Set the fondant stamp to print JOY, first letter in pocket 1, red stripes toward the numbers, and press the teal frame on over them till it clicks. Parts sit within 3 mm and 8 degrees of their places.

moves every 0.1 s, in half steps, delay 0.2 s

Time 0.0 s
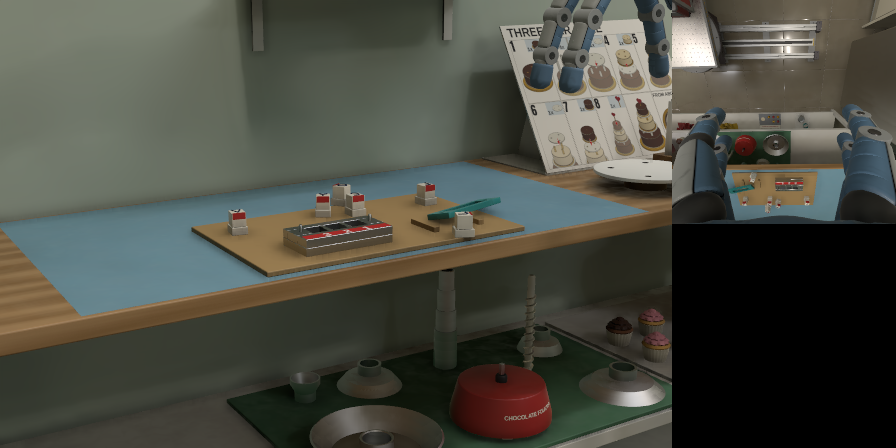C515 R563523470499600500414499449126t518426647i518574647m482574647r482426647e643443517

hold
B500503501
B500510504
B500520508
B501530511
B501540514
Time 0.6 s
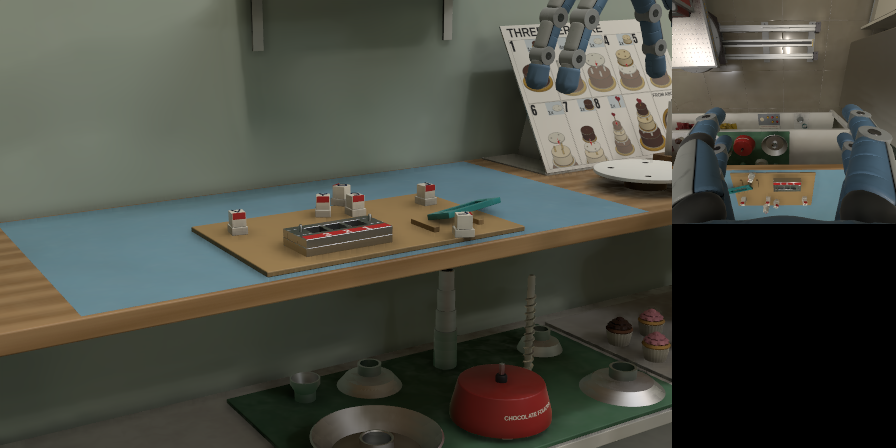C515 R560523466499600500414499448126t518426647i518574647m482574647r482426647e640443514

B501548518
B503555521
B504560523
B504565524
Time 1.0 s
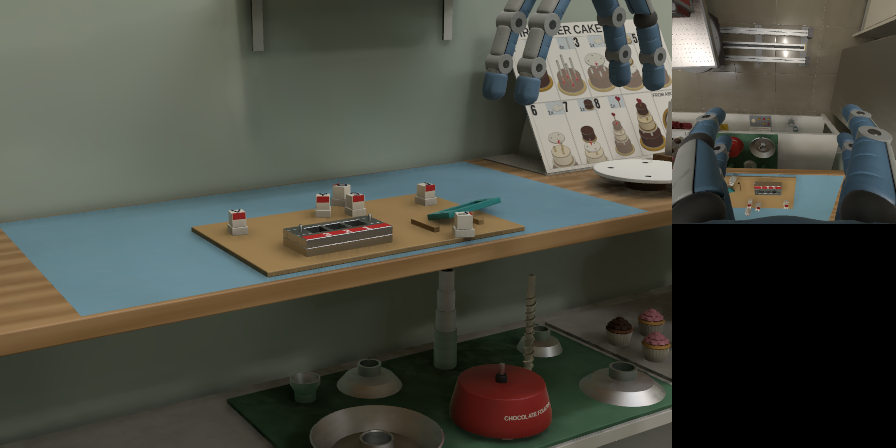C515 R545523447499600500417499444126t518426647i518574647m482574647r482426647e622443499

B506567525
B508568526
B509568526
B510566525
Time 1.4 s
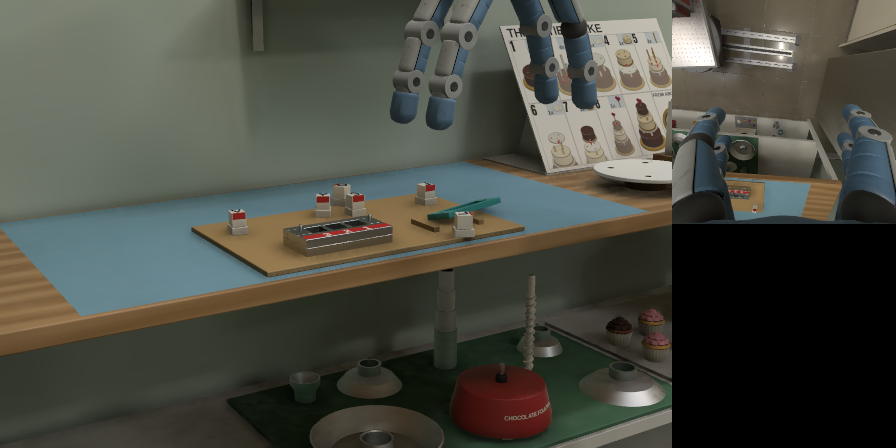C515 R526523423499600500421499439126t518426647i518574647m482574647r482426647e603443482

B510562523
B511557522
B511550520
B509543517
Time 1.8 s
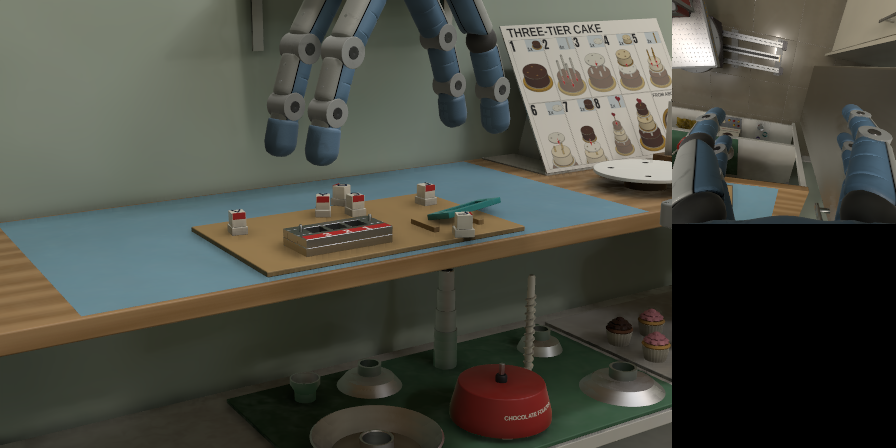C515 R506523395499600500426499433126t518426647i518574647m482574647r482426647e579443460

B508534513
B507525510
B504516506
hold
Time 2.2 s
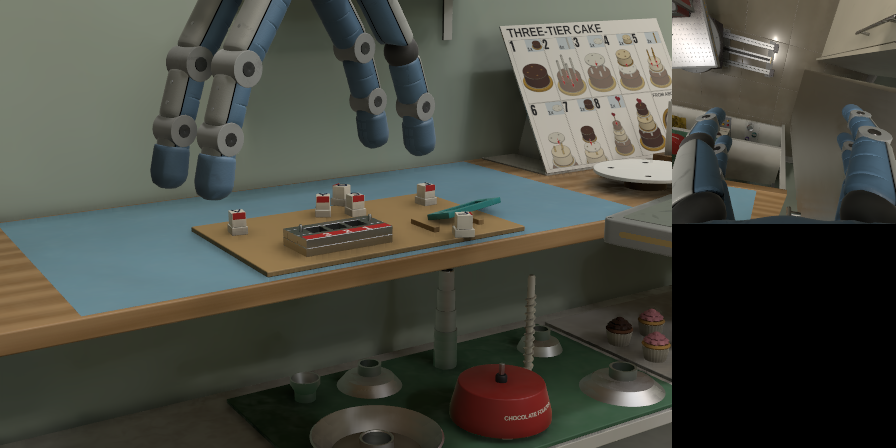C515 R494523379499600500429499430126t518426647i518574647m482574647r482426647e562443445

hold
hold
hold
hold
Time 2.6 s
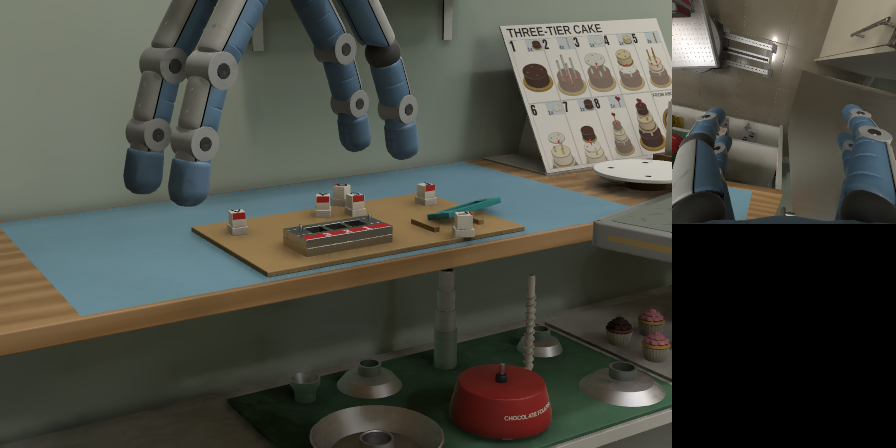C515 R492523376499600499429499429126t518426647i518574647m482574647r482426647e559443442

R500510502502498500500
R501526506504494499500
R500550512508488497500
R500570518511482494500
R502592530515476494500
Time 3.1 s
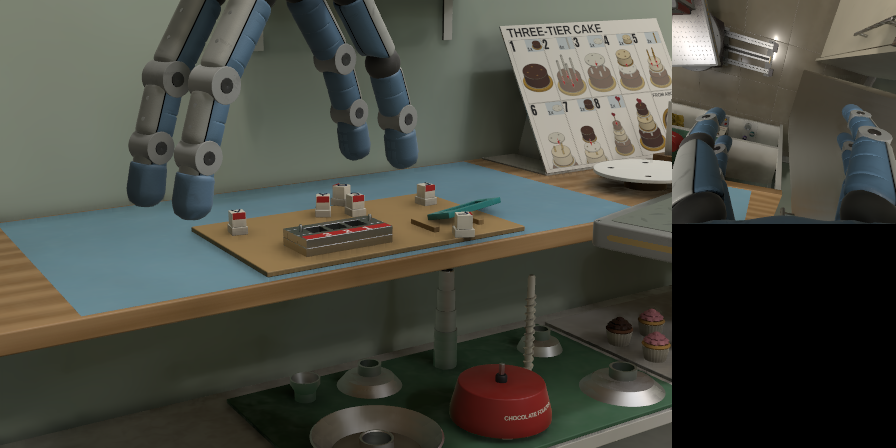C515 R492526377500600501431500428126t518426647i518574647m482574647r482426647e558444441

R501602540515470494500
R491596556515468494500
R479576569513468494500
R463548588512468496500
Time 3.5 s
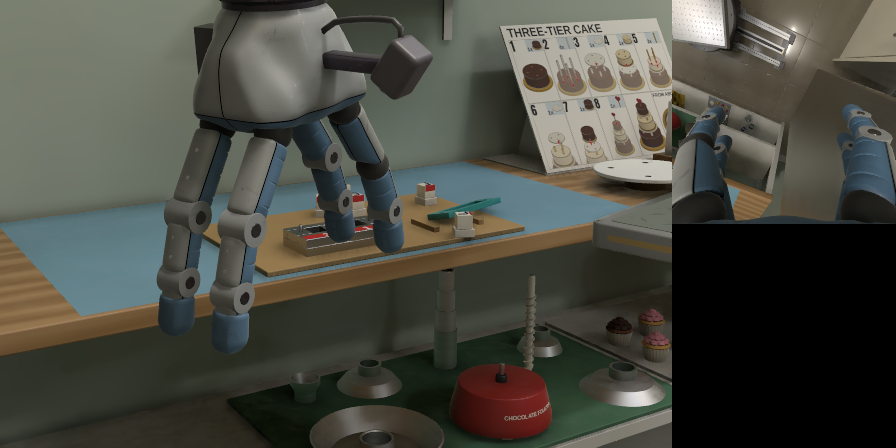C515 R493544383503599511444511418126t518426647i518574647m482574647r482426647e554450438

R451524599510470499500
R444504608508472501500
R441492615506472501500
R444486621506470501500
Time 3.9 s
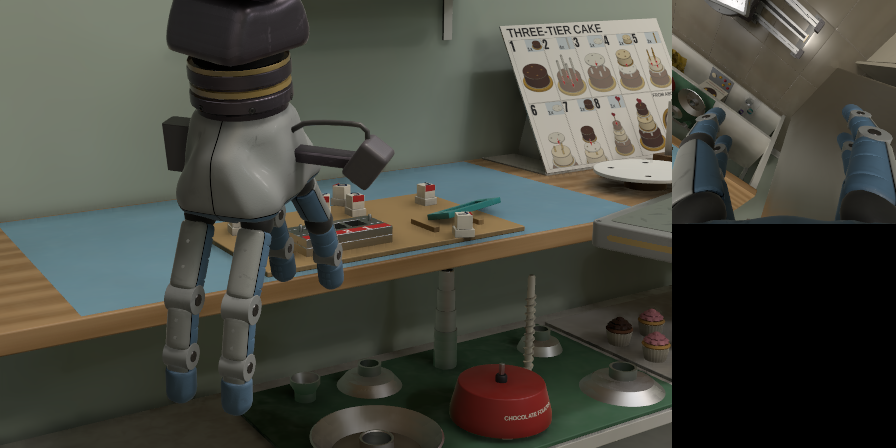C515 R485556401502598521466520408126t518426647i518574647m482574647r482426647e549452442

R448484624508470499500
R455486627510470499500
R461486628510470499500
R467484630510470497500
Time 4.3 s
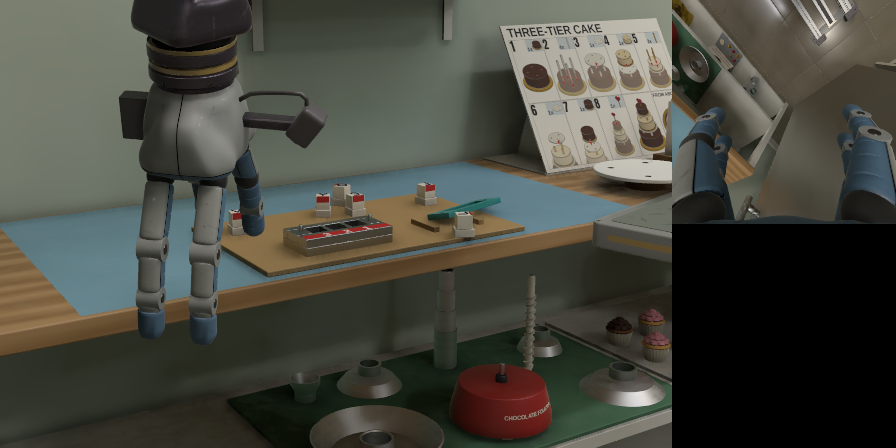C515 R473553427497597525486524404126t518426647i518574647m482574647r482426647e545447455

R473484631511468494500
R479486632511468494500
R487486631511468494500
R492484632511468492500
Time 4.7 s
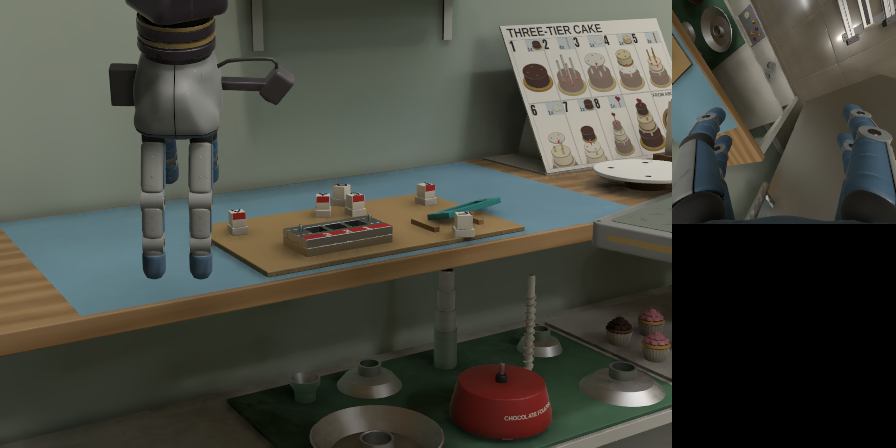C515 R465550459492595531513532406126t518426647i518574647m482574647r482426647e543439471

R500484633513466490500
R506484634513466490500
R514484633513466488500
R522486632512466486500
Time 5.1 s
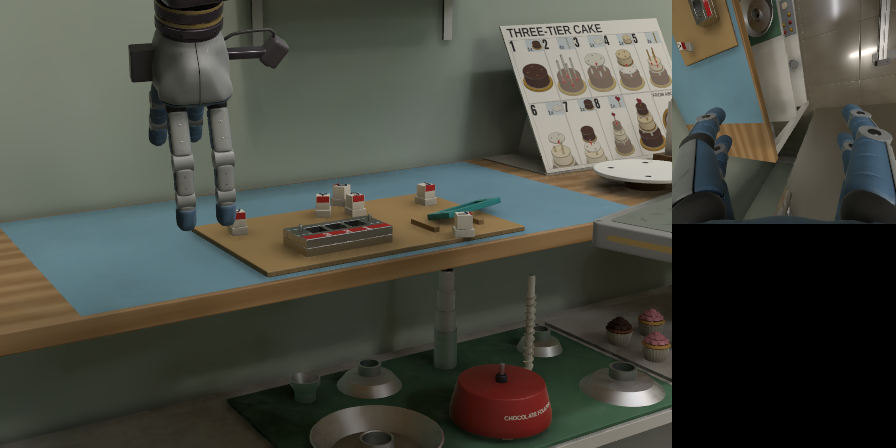C515 R463547484490593536534538414126t518426647i518574647m482574647r482426647e545435481

R527486629514464486500
R535486628514464484500
R543486627514464482500
R551486624511462480500
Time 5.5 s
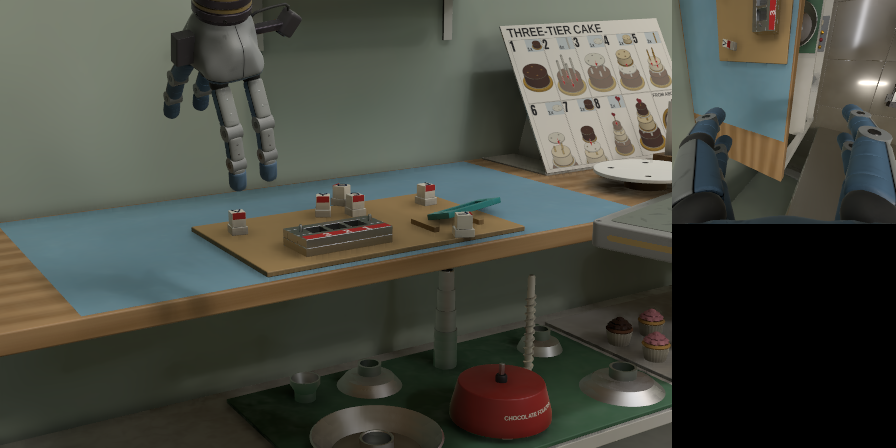C515 R467544513488590542559540430126t518426647i518574647m482574647r482426647e549429494

R556486620511462478500
R564488617513462478500
R572490613513460476500
R581490608511458474500
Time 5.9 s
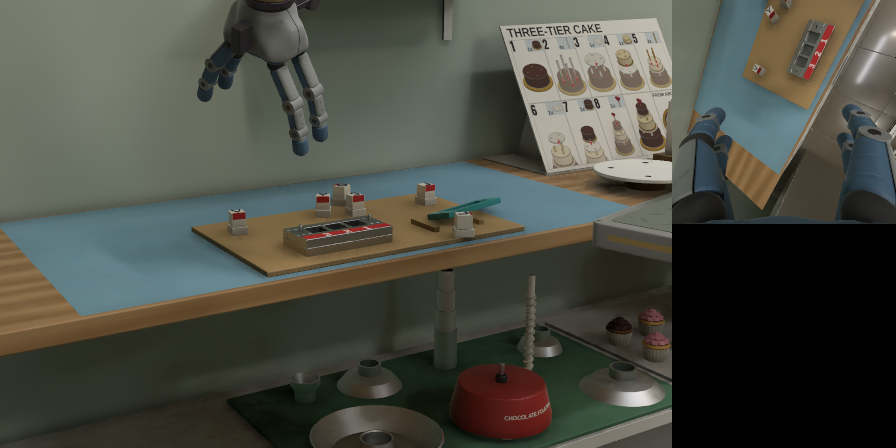C515 R480540543488588547583534456126t518426647i518574647m482574647r482426647e558422507

R588492601510458472500
R593492592510458472500
R592494583508460473500
R583494565507464477500
